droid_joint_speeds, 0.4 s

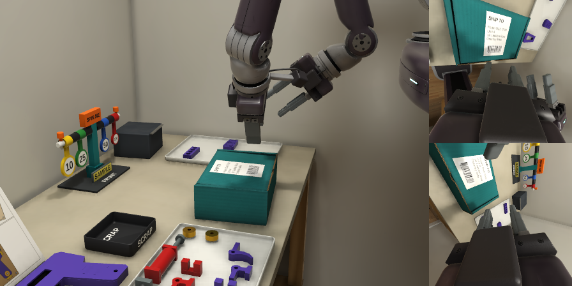R joints 1 17 58 123 -1 -69 -90, 389 -193 1032, 77 0 -64, 64 0 77, 40. L joints -20 50 8 106 -95 -31 121, 421 -66 1003, 1 -54 -84, 1 -84 54, 40. Torso joints 860. Base. Camera 303 854 1276, 21 -93 -31, -98 -22 0

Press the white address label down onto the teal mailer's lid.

done
